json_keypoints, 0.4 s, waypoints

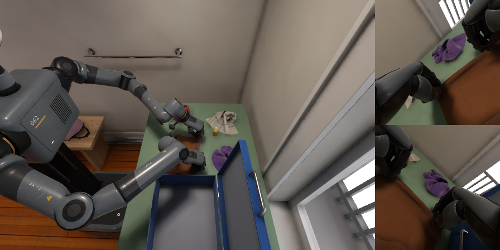R 669 -26 43, 1 0 -100, 99 12 1, 0, tips 17 45 120, 24 57 124, 6 55 124, -13 51 121. L 667 143 43, 2 1 -100, -100 9 -2, 0, tips 16 -49 120, 24 -54 124, 6 -52 123, -13 -50 121. Base. Camera 666 -450 825, -5 65 -76, 100 5 -2
{"right": {"points": [667.5, -25.5, 162.5, 659.1, -27.1, 42.4, 678.9, -24.8, 42.6], "thumb": [17.2, 45.1, 120.1], "index": [24.4, 56.6, 124.0], "middle": [5.6, 54.8, 123.8], "ring": [-12.9, 51.2, 121.3]}, "left": {"points": [664.0, 141.9, 162.9, 657.0, 143.9, 42.7, 676.9, 142.1, 43.2], "thumb": [16.3, -48.6, 120.0], "index": [24.1, -53.7, 123.9], "middle": [5.6, -52.4, 123.4], "ring": [-12.8, -49.9, 121.2]}, "base": [0.0, 0.0, 0.000]}

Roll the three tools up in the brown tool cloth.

{"right": {"points": [658.0, -25.6, 171.9, 651.7, -26.9, 51.6, 671.5, -24.5, 52.2], "thumb": [19.5, 59.3, 113.7], "index": [23.5, 43.4, 118.9], "middle": [5.6, 49.4, 121.4], "ring": [-13.2, 52.0, 121.3]}, "left": {"points": [654.9, 141.4, 172.4, 649.6, 142.9, 52.1, 669.5, 141.0, 52.9], "thumb": [19.9, -63.0, 113.0], "index": [23.1, -39.9, 118.0], "middle": [5.6, -47.5, 121.0], "ring": [-12.9, -49.8, 121.2]}}
